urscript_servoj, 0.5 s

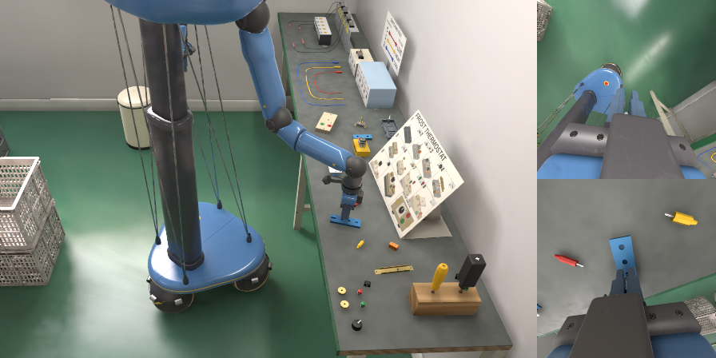R joints 88 15 74 0 -89 -24, 96 -658 39, 0 0 -100, -90 -43 0, 8. L joints 40 -8 118 0 -110 34, 309 407 135, 0 0 -100, 96 -27 0, 13. Torso joints 784. Base. Camera -1024 -1160 1246, 60 46 -66, 63 -77 4
servoj([1.5345, 0.2541, 1.2955, 0.0015, -1.5528, -0.4105]) # right
rq_move(234) # right
servoj([0.6978, -0.1359, 2.0598, 0.0005, -1.9247, 0.5950]) # left
rq_move(219) # left
set_torso([0.784])
set_base([0.000, 0.000, 0.0000])

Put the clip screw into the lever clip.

servoj([1.3946, 0.1188, 1.6480, 0.0004, -1.7655, -0.6715]) # right
rq_move(255) # right
set_base([0.000, 0.000, 0.0001])
